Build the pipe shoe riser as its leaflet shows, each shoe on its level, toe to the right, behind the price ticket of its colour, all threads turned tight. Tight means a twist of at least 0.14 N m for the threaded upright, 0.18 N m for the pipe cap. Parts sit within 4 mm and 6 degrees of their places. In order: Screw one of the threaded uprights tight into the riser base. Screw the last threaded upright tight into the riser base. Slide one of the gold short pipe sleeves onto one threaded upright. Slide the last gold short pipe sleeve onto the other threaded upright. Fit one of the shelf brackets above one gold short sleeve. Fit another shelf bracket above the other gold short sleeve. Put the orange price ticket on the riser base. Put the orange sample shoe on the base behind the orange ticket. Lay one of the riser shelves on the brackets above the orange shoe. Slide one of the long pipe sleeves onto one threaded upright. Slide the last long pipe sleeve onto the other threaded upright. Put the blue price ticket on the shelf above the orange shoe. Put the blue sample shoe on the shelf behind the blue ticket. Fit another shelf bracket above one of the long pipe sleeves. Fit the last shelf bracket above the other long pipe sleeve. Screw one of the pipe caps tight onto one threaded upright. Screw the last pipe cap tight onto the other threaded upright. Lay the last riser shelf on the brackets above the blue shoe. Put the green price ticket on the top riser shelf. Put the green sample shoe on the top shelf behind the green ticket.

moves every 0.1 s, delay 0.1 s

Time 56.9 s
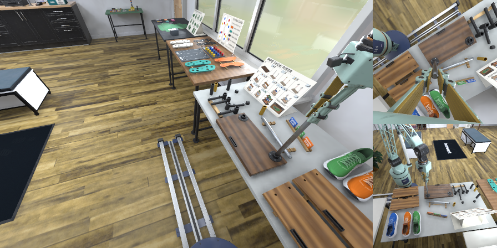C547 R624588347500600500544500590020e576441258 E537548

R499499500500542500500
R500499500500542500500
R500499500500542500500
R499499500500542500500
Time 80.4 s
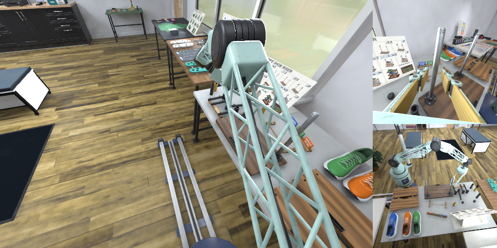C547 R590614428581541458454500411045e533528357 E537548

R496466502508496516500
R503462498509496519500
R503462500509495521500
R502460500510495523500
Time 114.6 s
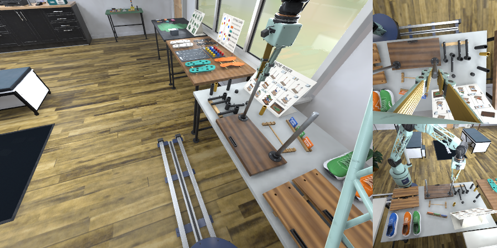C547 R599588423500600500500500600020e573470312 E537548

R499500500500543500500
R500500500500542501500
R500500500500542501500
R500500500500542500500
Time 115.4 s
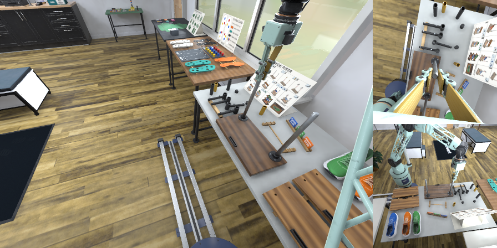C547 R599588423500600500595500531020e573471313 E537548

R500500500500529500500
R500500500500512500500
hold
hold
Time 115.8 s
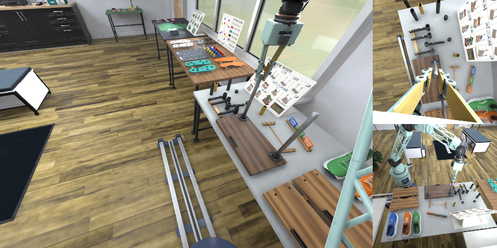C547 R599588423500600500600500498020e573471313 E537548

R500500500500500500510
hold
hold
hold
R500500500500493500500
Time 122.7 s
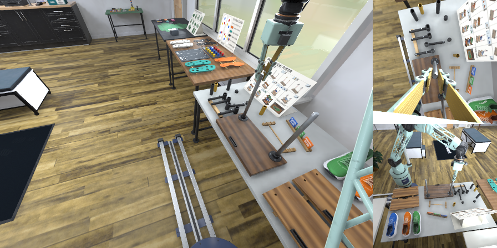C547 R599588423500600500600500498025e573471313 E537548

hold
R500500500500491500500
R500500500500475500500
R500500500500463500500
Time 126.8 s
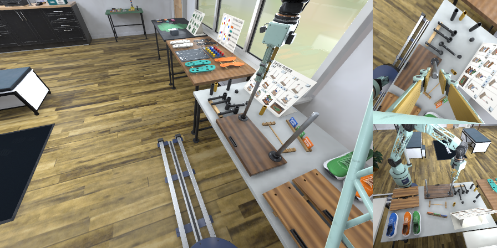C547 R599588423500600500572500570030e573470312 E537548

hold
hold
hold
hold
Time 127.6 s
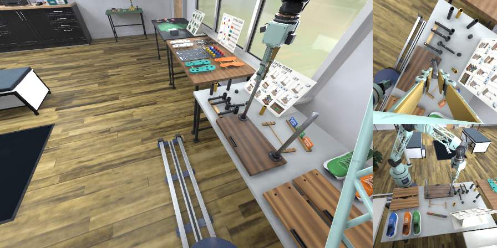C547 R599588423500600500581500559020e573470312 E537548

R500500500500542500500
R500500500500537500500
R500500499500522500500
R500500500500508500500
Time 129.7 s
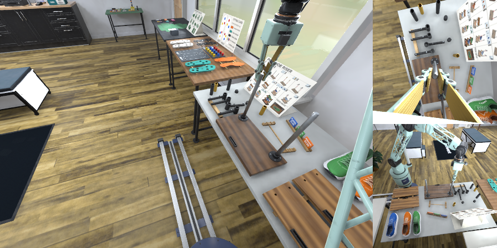C547 R599588423500600500600500498020e573470313 E537548

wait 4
R500500500500500500512
hold
hold
hold
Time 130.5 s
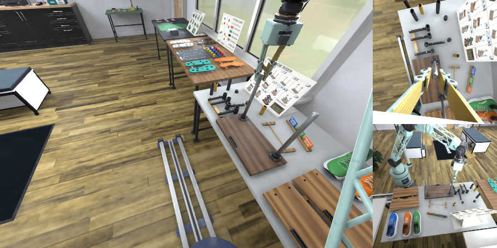C547 R599588423500600500600500498032e573470313 E537548

hold
hold
R500500500500496500500
R500500500500483500500
R500500500500470500500
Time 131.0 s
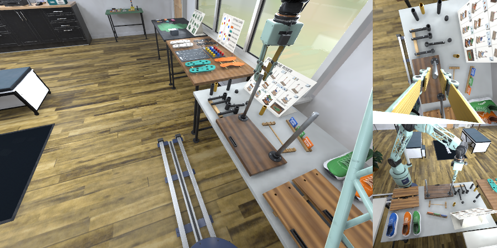C547 R599588423500600500600500503032e573470313 E537548

R500500500500464500500
R500500500500464500500
R500500500500465500500
R500500500500465500500
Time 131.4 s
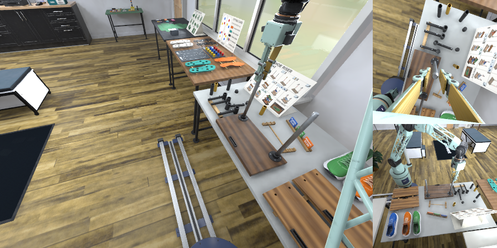C547 R599588423500600500585500552032e573470312 E537548

R500500500500464500500
R500500500500464500500
R500500500500465500500
R500500500500465500500
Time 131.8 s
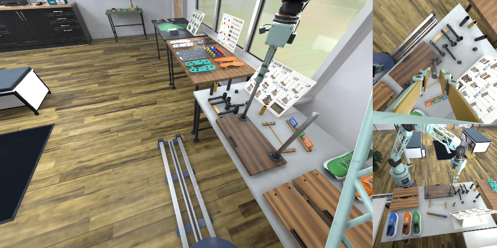C547 R599588423500600501548500588032e573470312 E537548

R500500500500464500500
R500500500500464500500
R500500500500465500500
R500500500500465500500
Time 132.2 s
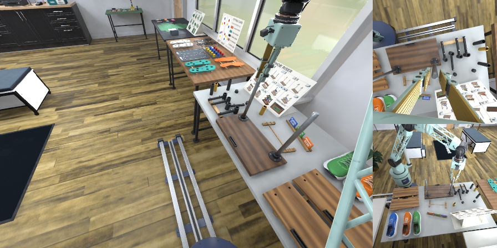C547 R599588423500600501497499600032e573470312 E537548

R500500500500464500500
R500500500500464500500
R500500500500464500500
R500500500500465499500
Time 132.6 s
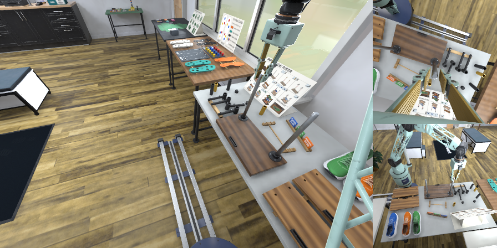C547 R599588423499600500447499585032e574470312 E537548

R500500500500465499500
R500500500500465500500
R501500500500464500500
R500500500500464500500
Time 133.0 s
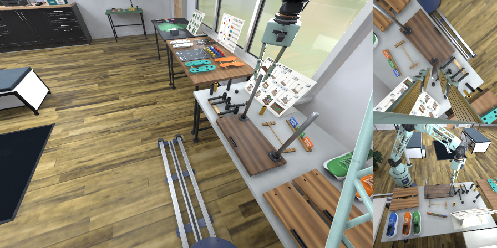C547 R599588423500600500412500547032e573470312 E537548

R499500500500464500500
R500500500500471500500
R500500500500485500500
hold
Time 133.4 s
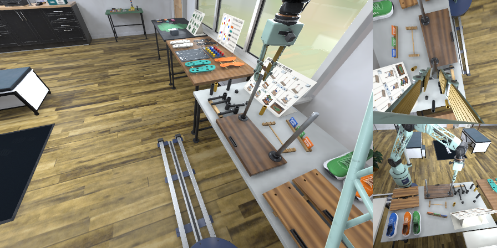C547 R599588423500600500400500502032e574471312 E537548

R500500500
hold
hold
R500500500500500500468
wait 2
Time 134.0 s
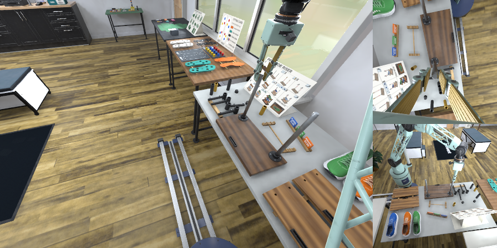C547 R599588423500600500400500502032e574470312 E537548

hold
hold
hold
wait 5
R500500500500503500500
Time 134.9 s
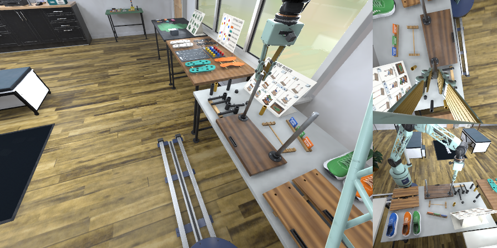C547 R599588423500600500400500502020e574470312 E537548

R500500500500509500500
R500500500500514500500
R500500500500515500500
R500500500500497500500
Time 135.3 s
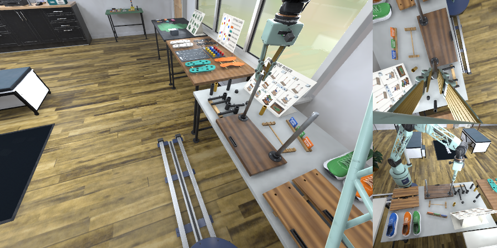C547 R599588423500600500401500512020e574470312 E537548

hold
hold
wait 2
R500500500500500500512
hold
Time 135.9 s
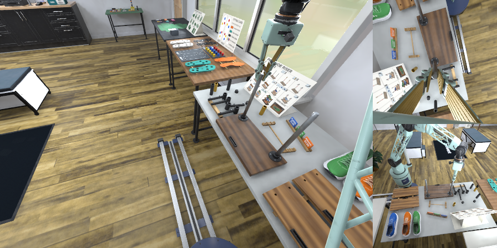C547 R599588423500600500400500510019e574470312 E537548

hold
hold
hold
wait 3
R500500500500498500500
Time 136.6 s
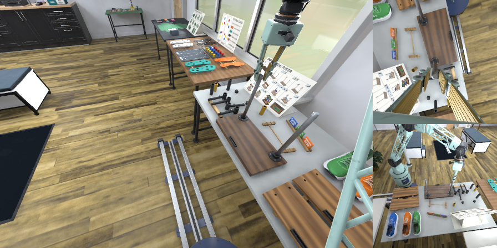C547 R599588423500600500400500510032e574470312 E537548

hold
hold
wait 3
R500500500500500500468
hold
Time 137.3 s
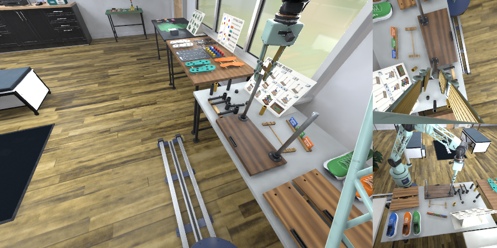C547 R599588423500600500400500508032e574470312 E537548

hold
hold
hold
hold
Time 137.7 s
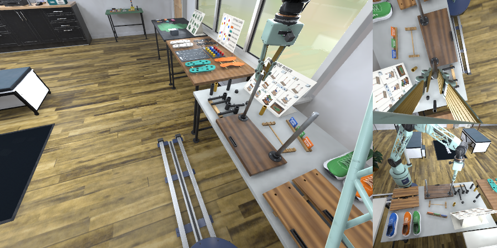C547 R599588423500600500400500508020e574470312 E537548

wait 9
R500500500500501500500
R500500500500505500500
R500500500500509500500
R500500500500511500500
R500500500500497500500
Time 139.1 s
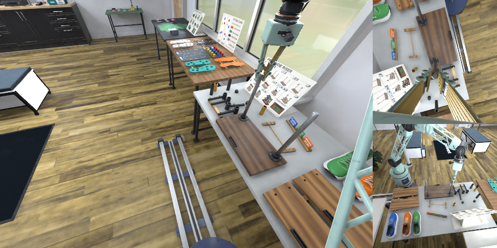C547 R599588423500600500401500513020e574470312 E537548

hold
hold
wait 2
R500500500500500500512
hold
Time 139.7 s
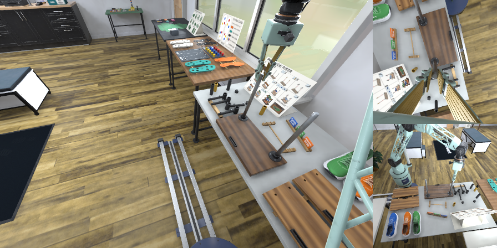C547 R599588423500600500401500511019e574470312 E537548

hold
hold
hold
hold
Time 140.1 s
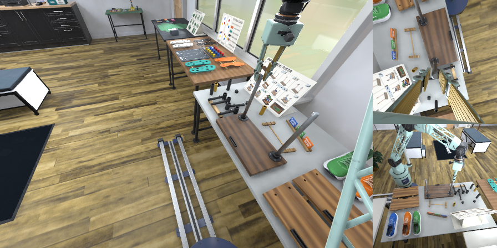C547 R599588423500600500401500511032e574470312 E537548

hold
R500488500
R500475500
R500464500
R500466502499498500500
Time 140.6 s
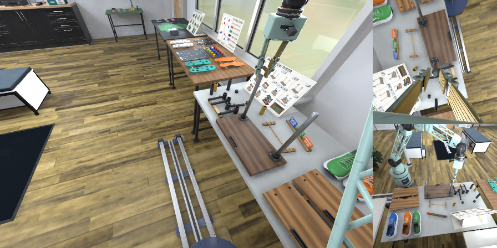C547 R599581423500600501401500511032e573469311 E537548

R500483513495492500500
R500505524492486500500
R501526532489483500500
R501531529490482499500
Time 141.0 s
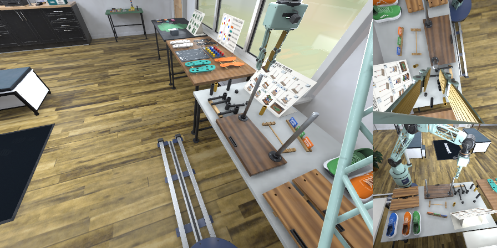C547 R599576430500600494400500497032e574475317 E537548

R501532528491483499522
R501532525491484498500
R502532524492484497500
R503532523492484497500
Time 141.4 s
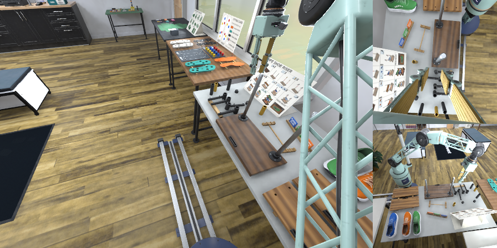C547 R600589441505598481404499473051e574499339 E537548

R507534520491482496500
R511539518490480494500
R515543513489478493500
R520546510489476491500
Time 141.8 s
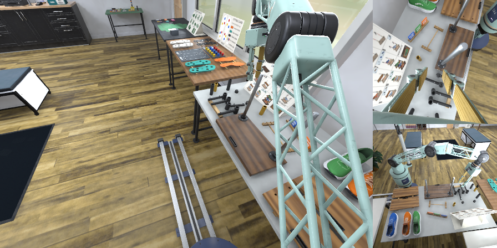C547 R603602449516595472414499449054e572525355 E537548

R524548504490475490500
R526547500491474488500
R530546496492474487500
R531544494493474487500
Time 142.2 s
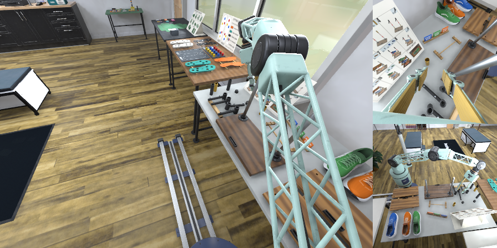C547 R614622450538586467437498422054e568538361 E537548

R531541491495476488500
R530538489497477489500
R527533489499480490500
R520525490500484492500
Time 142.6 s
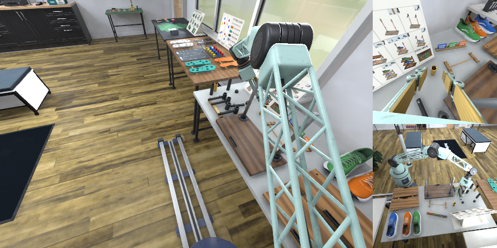C547 R627639446561576476465498406054e565531358 E537548

R513517494500488495500
R508511496500492497500
R505506497
R502502498500498500500
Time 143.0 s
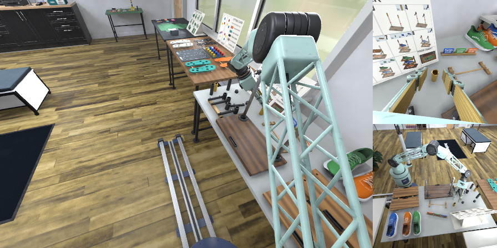C547 R632646443569571485479500402054e564525356 E537548

R501500500
hold
hold
hold
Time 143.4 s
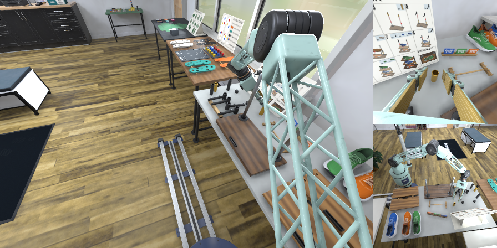C547 R633646443569571486480500402054e564524355 E537548

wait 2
R504510498
R508520496501501500500
R511527496
R511526497
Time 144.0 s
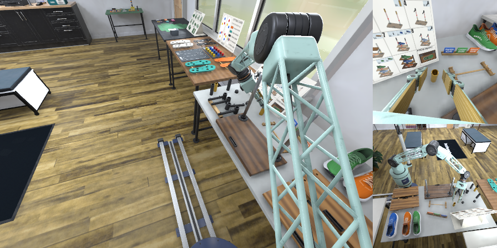C547 R634650442569571485479500402054e565526356 E537548

R509525498
R508523497
R506515498
R505510499
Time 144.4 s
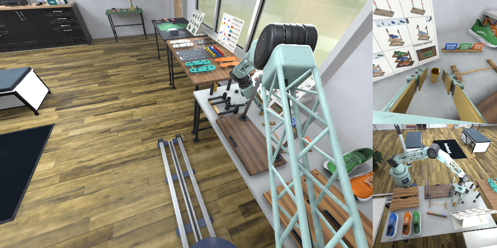C547 R638661441569571485479500402054e568532358 E537548

R502505500
hold
hold
R500499500500500500460
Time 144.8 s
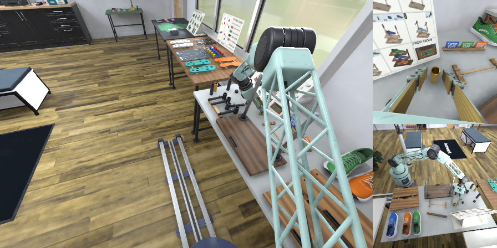C547 R640664441569571486479500402054e569534359 E537548

R500500500500500500460
R500500500500500500460
R500500500500500500460
R500500500500500500463
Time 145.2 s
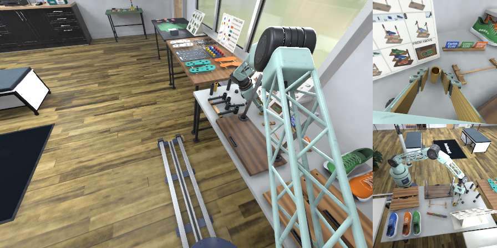C547 R640663441569571486479500402037e569533359 E537548

hold
hold
hold
R500489500
R500476499
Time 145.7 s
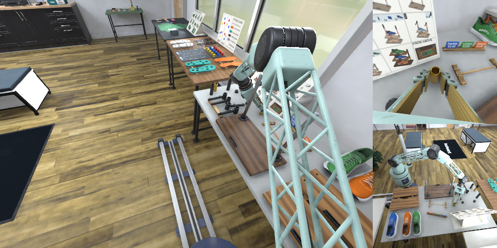C547 R640663441569571486479500402027e569533359 E537548

R500463496500504500500
R500458493500509500500
R499455489499515500500
R499454486499518500500
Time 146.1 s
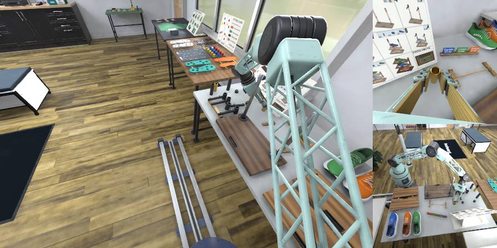C547 R640650440568571483474501403027e569526356 E537548

R499454485499520500500
R499454483498521499500
R498453482498521499500
R498453479498520499500
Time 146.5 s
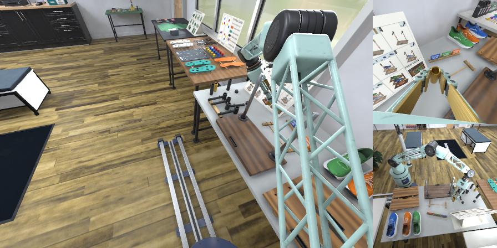C547 R639631434561572466450501413027e571524354 E537548

R498452474498519500500
R499454470498517500500
R498456466498514500500
R497456463498512500500
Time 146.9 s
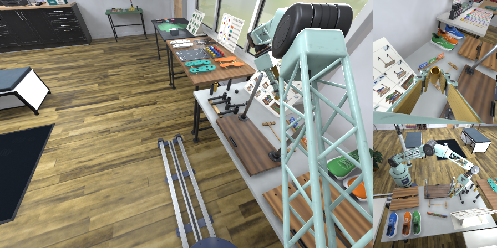C547 R638611423550572452430501428027e575519351 E537548

R498459460498510500500
R498461459498509500500
R498463456498507501500
R497465456498505501500
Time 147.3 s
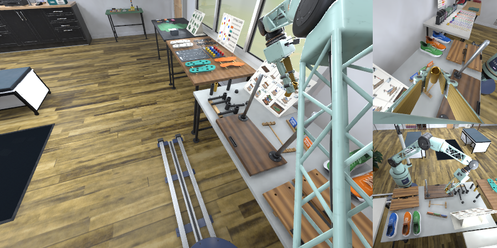C547 R638594407544571446421502438027e577503341 E537548

R498467454
R497468453
R498469451499502501500
R497470452
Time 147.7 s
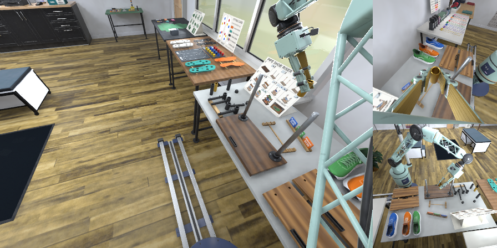C547 R637581388543571444419501441027e576484326 E537548

R497471451
R496472451
R495474450
R492477450
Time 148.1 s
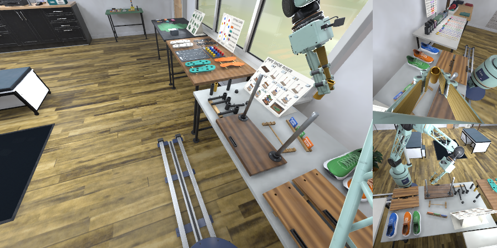C547 R636569367542571444419501441027e574467308 E537548

R489483451499502501500
R486490455499503501500
R485500466499504501500
R486507479499505501500
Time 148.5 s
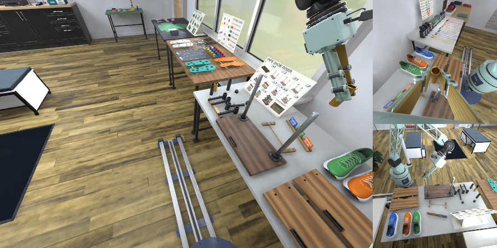C547 R632562347542571444419501442027e570454290 E537548

R489510490498504501500
R493508496
R496505499
R499502500500501500500
